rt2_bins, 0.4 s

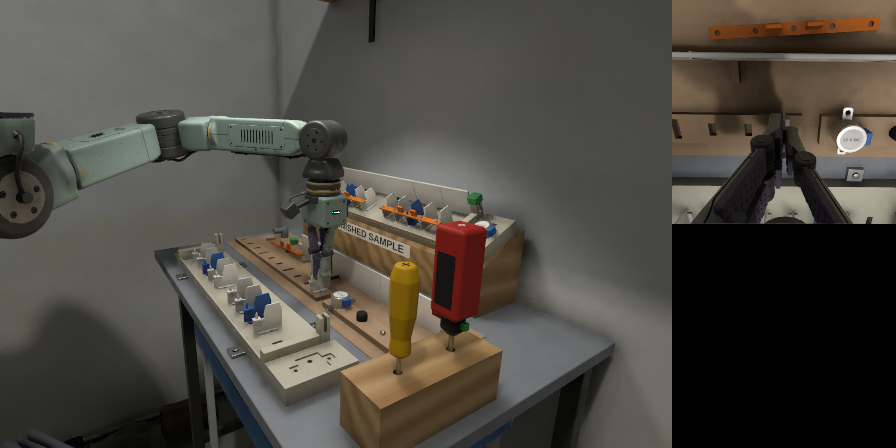R 703 -97 55, 0 0 -100, -7 -100 0, 1. Base. Camera 276 -690 339, 59 76 -26, 79 -61 1

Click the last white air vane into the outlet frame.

0 119 121 163 128 128 128 255 128 128 128
